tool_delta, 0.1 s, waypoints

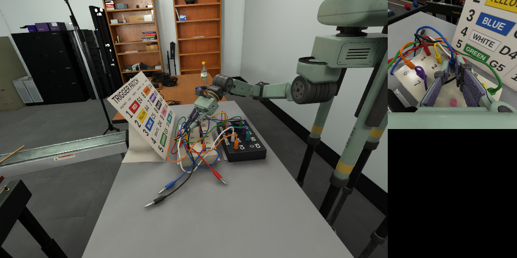R -40 356 650, -62 55 -56, -66 2 75, 13. Base. Camera 447, -3 49 87, 100 6 0

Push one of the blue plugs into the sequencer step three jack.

R498500502499488500487 B499500500
